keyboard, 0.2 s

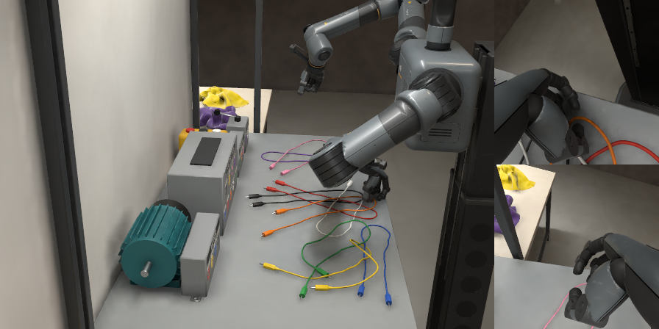R 204 645 2104, -37 93 -1, 38 16 91, 10, tips 17 28 108, 26 65 109, 6 44 75, -13 40 67. L 396 844 1657, -7 99 -12, -69 -13 -71, 10, tips 17 -28 108, 26 -65 109, 6 -44 75, -13 -40 66. Base. Camera 847, 0 40 92, 100 -1 0

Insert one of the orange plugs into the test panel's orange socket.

L> a1 r3 s1 x1
